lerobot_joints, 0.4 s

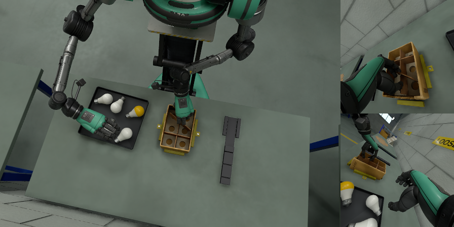R joints 26 42 -20 83 100 -72 -70, 488 -203 1032, 11 36 -93, 24 89 38, 64, tips 15 7 125, 21 86 126, 4 87 125, -12 87 122, -28 89 109. L joints 0 13 -43 118 -27 -91 62, 361 62 941, 5 2 -100, -93 -36 -6, 22, tips 15 -29 124, 24 -69 126, 6 -62 124, -10 -40 66, -22 -39 60. Torso joints 417. Base. Camera 651 85 1941, -28 -6 -96, -20 98 -1
{"right_j1.pos": 26.2, "right_j2.pos": 41.7, "right_j3.pos": -20.1, "right_j4.pos": 83.1, "right_j5.pos": 100.2, "right_j6.pos": -72.3, "right_j7.pos": -70.4, "right_grip.pos": 66, "right_thumb_x.pos": 15.0, "right_thumb_y.pos": 7.5, "right_thumb_z.pos": 124.5, "right_index_x.pos": 21.0, "right_index_y.pos": 85.9, "right_index_z.pos": 125.7, "right_middle_x.pos": 4.1, "right_middle_y.pos": 86.7, "right_middle_z.pos": 125.4, "right_ring_x.pos": -12.4, "right_ring_y.pos": 87.3, "right_ring_z.pos": 121.7, "right_little_x.pos": -27.6, "right_little_y.pos": 88.8, "right_little_z.pos": 109.3, "left_j1.pos": -0.2, "left_j2.pos": 12.6, "left_j3.pos": -43.3, "left_j4.pos": 117.6, "left_j5.pos": -27.3, "left_j6.pos": -90.9, "left_j7.pos": 61.8, "left_grip.pos": 23, "left_thumb_x.pos": 14.6, "left_thumb_y.pos": -28.5, "left_thumb_z.pos": 124.1, "left_index_x.pos": 24.2, "left_index_y.pos": -68.8, "left_index_z.pos": 126.0, "left_middle_x.pos": 5.6, "left_middle_y.pos": -61.8, "left_middle_z.pos": 124.2, "left_ring_x.pos": -10.2, "left_ring_y.pos": -39.9, "left_ring_z.pos": 65.9, "left_little_x.pos": -21.8, "left_little_y.pos": -38.7, "left_little_z.pos": 59.8, "t1.pos": 417.3, "forward.pos": 0.0, "left.pos": 0.0, "turn_left.pos": 0.0}

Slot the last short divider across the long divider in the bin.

{"right_j1.pos": 26.9, "right_j2.pos": 41.3, "right_j3.pos": -20.4, "right_j4.pos": 82.0, "right_j5.pos": 100.1, "right_j6.pos": -72.6, "right_j7.pos": -70.6, "right_grip.pos": 67, "right_thumb_x.pos": 15.2, "right_thumb_y.pos": 6.8, "right_thumb_z.pos": 124.4, "right_index_x.pos": 21.0, "right_index_y.pos": 85.7, "right_index_z.pos": 125.6, "right_middle_x.pos": 4.1, "right_middle_y.pos": 86.5, "right_middle_z.pos": 125.3, "right_ring_x.pos": -12.4, "right_ring_y.pos": 87.2, "right_ring_z.pos": 121.7, "right_little_x.pos": -27.5, "right_little_y.pos": 89.5, "right_little_z.pos": 109.1, "left_j1.pos": 0.8, "left_j2.pos": 10.9, "left_j3.pos": -42.6, "left_j4.pos": 114.7, "left_j5.pos": -25.8, "left_j6.pos": -92.6, "left_j7.pos": 62.9, "left_grip.pos": 32, "left_thumb_x.pos": 14.6, "left_thumb_y.pos": -28.4, "left_thumb_z.pos": 124.1, "left_index_x.pos": 22.2, "left_index_y.pos": -56.3, "left_index_z.pos": 123.0, "left_middle_x.pos": 10.1, "left_middle_y.pos": -90.9, "left_middle_z.pos": 130.2, "left_ring_x.pos": -10.3, "left_ring_y.pos": -39.9, "left_ring_z.pos": 65.8, "left_little_x.pos": -21.5, "left_little_y.pos": -38.6, "left_little_z.pos": 59.9, "t1.pos": 416.6, "forward.pos": -0.1, "left.pos": 0.0, "turn_left.pos": 0.0}
